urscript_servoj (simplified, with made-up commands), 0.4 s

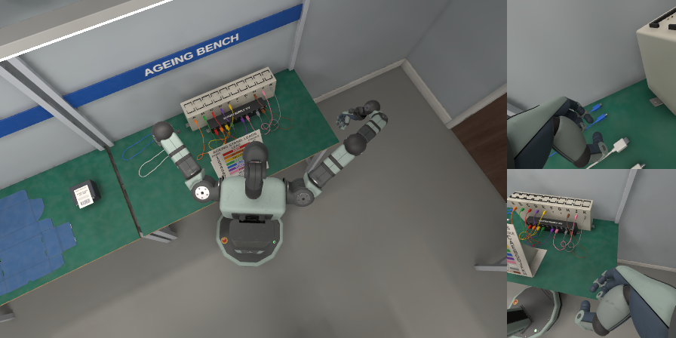R joints 137 38 -28 61 -63 -72 21, 445 -425 1154, -56 43 -71, 82 18 -54, 10, tips 15 24 91, 14 56 92, 5 36 62, -8 34 55. L joints 124 34 -26 103 -11 24 14, 460 498 923, 18 -17 -97, -65 -76 1, 10, tips 14 -23 90, 15 -55 91, 6 -36 62, -8 -34 55. Torso joints 826. Base. Camera -224 18 2523, 30 -1 -95, 3 -100 2
right: servoj([2.3973, 0.6650, -0.4869, 1.0691, -1.0999, -1.2641, 0.3665])
right: rq_move(224)
right: set_thumb([0.015, 0.024, 0.091])
right: set_index([0.014, 0.056, 0.092])
right: set_middle([0.005, 0.036, 0.062])
right: set_ring([-0.008, 0.034, 0.055])
left: servoj([2.1600, 0.5939, -0.4473, 1.7942, -0.1909, 0.4108, 0.2381])
left: rq_move(223)
left: set_thumb([0.014, -0.023, 0.090])
left: set_index([0.015, -0.055, 0.091])
left: set_middle([0.006, -0.036, 0.062])
left: set_ring([-0.008, -0.034, 0.055])
set_torso([0.826])
set_base([0.000, 0.000, 0.0000])

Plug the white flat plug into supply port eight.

right: servoj([2.3964, 0.6662, -0.4860, 1.0679, -1.0996, -1.2651, 0.3659])
right: rq_move(225)
right: set_index([0.014, 0.055, 0.092])
left: servoj([1.8480, 0.7137, -0.3454, 1.5562, -0.3515, 0.4344, 0.1159])
left: rq_move(221)
set_base([0.000, 0.000, 0.0004])
